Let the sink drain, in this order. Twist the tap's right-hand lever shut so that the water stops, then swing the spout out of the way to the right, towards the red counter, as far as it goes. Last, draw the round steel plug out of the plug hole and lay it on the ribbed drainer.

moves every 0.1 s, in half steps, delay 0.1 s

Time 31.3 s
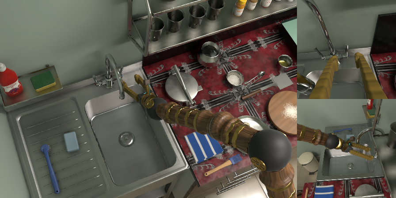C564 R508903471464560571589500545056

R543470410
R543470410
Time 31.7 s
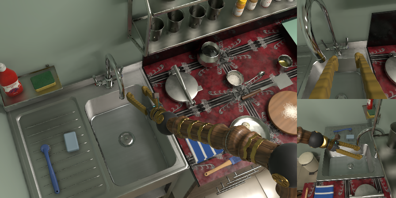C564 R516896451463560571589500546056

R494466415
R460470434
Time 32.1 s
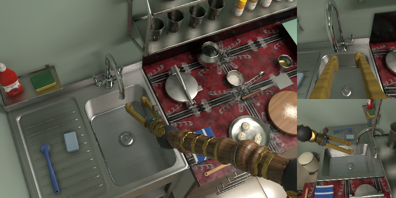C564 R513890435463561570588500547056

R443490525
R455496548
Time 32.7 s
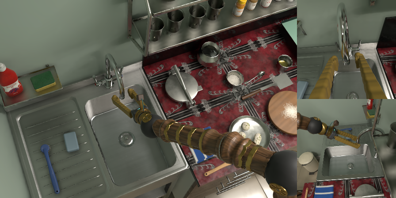C564 R499888445463562569588500547053

hold
R500498500
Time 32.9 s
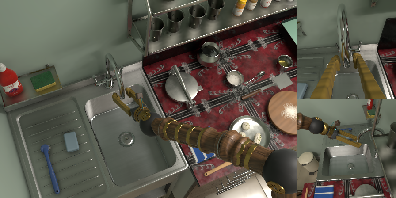C564 R498888447462561569588500548040

R500500500500500500460
hold
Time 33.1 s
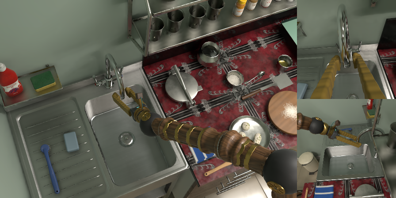C564 R498888447462561569588500548038

hold
hold
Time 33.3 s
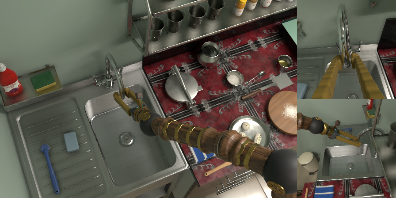C564 R498888447462562569588500548024

hold
hold
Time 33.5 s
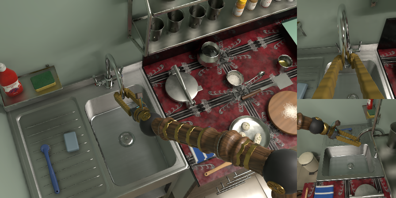C564 R498888447462562569588500548022

hold
hold
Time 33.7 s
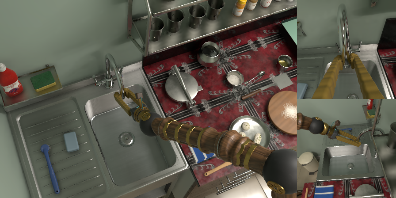C564 R498888447462562569588500548022

hold
hold
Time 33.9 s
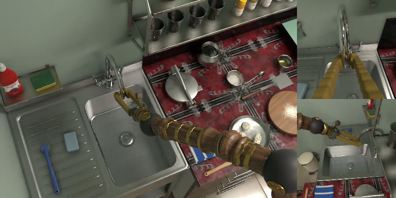C564 R498888447462562569588500548021

R519498508502502500500
R538498520
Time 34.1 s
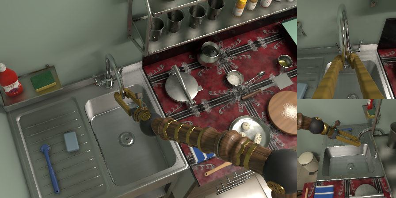C564 R498888447462561569588500548022

R557498534504506502500
R566498547504510502500
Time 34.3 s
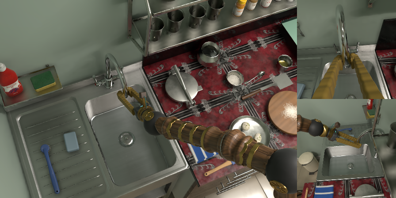C564 R503888449462561570588500548022

R565498554504510500500
R563498560504512500500
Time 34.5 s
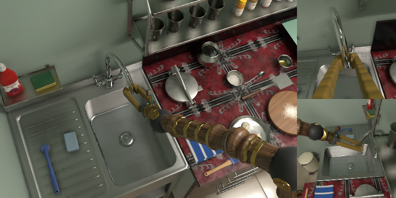C564 R510888454463559572589500546022

R556498564506512503500
R550498567506510503500
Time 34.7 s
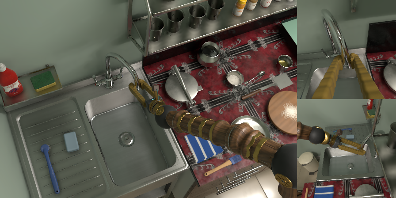C564 R516888461464558574590500543022

R543498572504510500500
R535498574504510500500
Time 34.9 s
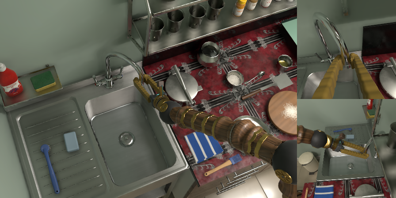C564 R521887468465556575591501541022

R528498569506510501500
R518498562506508501500
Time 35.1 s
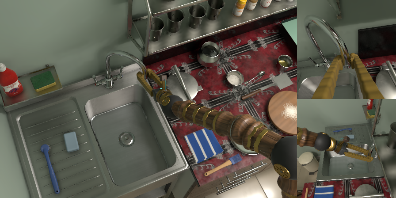C564 R524887476467555577592500539022

R513500551504506500500
R508500541502506500500
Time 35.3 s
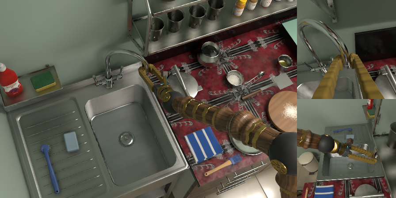C564 R526887482468554578593500538022

R505500531
R504500524502504500528
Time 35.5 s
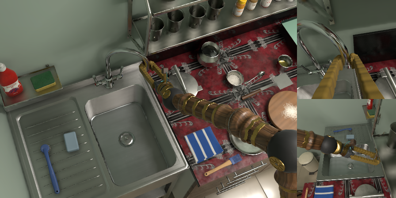C564 R526887485469554578593500537022

R505500527
hold
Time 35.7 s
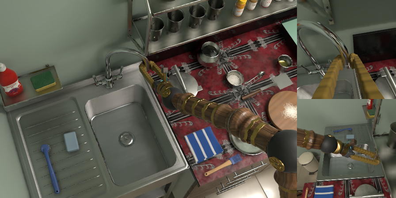C564 R526887485469554578593500536022

R506500525504504500500
R504502520
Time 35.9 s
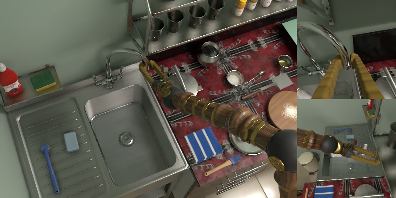C564 R526887487469554578593501536029

hold
hold
